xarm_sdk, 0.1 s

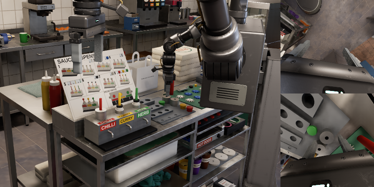R 414 -613 68, 0 0 -100, 36 -93 0, 69. L 387 501 523, 0 0 -100, 0 100 0, 110. Base. Camera 23 1252 746, 27 -90 -34, -95 -30 3
right.set_servo_cartesian([414.1, -612.9, 67.7, 179.8, 0.0, 20.8])
right.set_gripper_position(536)
left.set_servo_cartesian([386.6, 500.9, 523.0, -180.0, 0.0, 180.0])
left.set_gripper_position(850)
base.move(0.0, 0.0, 0.0)

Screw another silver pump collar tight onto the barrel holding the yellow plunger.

right.set_servo_cartesian([414.3, -612.9, 64.2, 179.8, 0.0, 20.8])
left.set_servo_cartesian([386.7, 500.9, 523.0, -180.0, 0.0, 179.9])
